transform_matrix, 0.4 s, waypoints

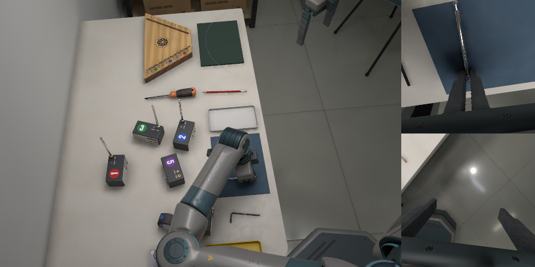R 721 -334 212, 0 0 -100, 0 -100 0, 128. L 514 145 17, -17 -22 -96, 80 -60 0, 10. Camera 228 550 1126, 41 -30 -86, -64 -77 -4
right matrix: 1.000 -0.001 -0.002 0.721 -0.001 -1.000 -0.001 -0.334 -0.002 0.001 -1.000 0.212; gripper: 0.128
left matrix: 0.581 0.797 -0.167 0.514 0.766 -0.604 -0.220 0.145 -0.276 0.000 -0.961 0.017; gripper: 0.010

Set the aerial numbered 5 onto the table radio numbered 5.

right matrix: 1.000 -0.001 -0.001 0.721 -0.001 -1.000 -0.001 -0.334 -0.001 0.001 -1.000 0.212
left matrix: 0.570 0.818 -0.079 0.521 0.811 -0.575 -0.107 0.150 -0.133 -0.003 -0.991 0.071; gripper: 0.000
